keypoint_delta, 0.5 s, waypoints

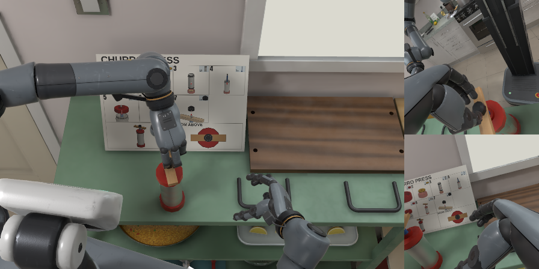R 110 1022 493, -70 65 29, 39 1 92, 88, tips 17 -5 123, 28 99 125, 6 99 125, -13 40 66. L -82 974 582, -1 100 0, -39 -1 92, 22, tips 17 -28 123, 25 -67 124, 6 -67 124, -13 -41 64. Base. Camera 1223, 0 84 55, 100 0 0

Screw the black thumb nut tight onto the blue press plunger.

R499500500499499495502499504t500500500i500500500m500500500r500500499 L499500500472500471530499525t500501501i500498501m500500500r500500502 B500500500
